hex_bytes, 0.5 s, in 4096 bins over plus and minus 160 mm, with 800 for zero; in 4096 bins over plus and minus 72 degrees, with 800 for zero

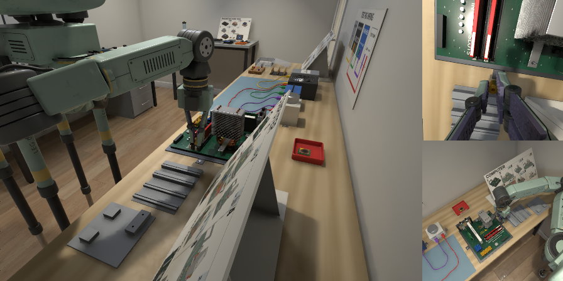R -40 327 575, -1 100 0, 98 1 -22, 10. Base. Camera 410, 0 51 86, 100 -1 0

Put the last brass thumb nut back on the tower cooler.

92FB1C87180580670EF10800800800
